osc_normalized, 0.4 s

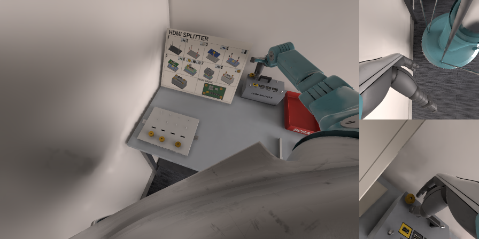R 484 -674 952, 2 0 -100, 70 -71 2, 17, tips 15 24 125, 15 69 125, 6 44 74. L -22 257 644, -71 0 -70, -70 3 71, 96, tips 15 12 123, 21 -106 124, 4 -106 125. Base. Head -26 57. Camera 94 -30 1479, 49 -23 -84, -43 -90 0

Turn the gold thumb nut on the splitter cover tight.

[0.106, 0.066, 0.003, 0.000, 0.000, 0.000, 0.65, 0.000, 0.000, 0.000, 0.000, 0.000, 0.000, 0.000, 0.000, 0.000, 0.000, 0.000, 0.000, 0.000, 0.000, 0.000, -1.00, 0.000, 0.000, 0.000, 0.000, 0.000, 0.000, 0.000, 0.000, 0.000, 0.000, 0.000, 0.000, 0.000, 0.000]
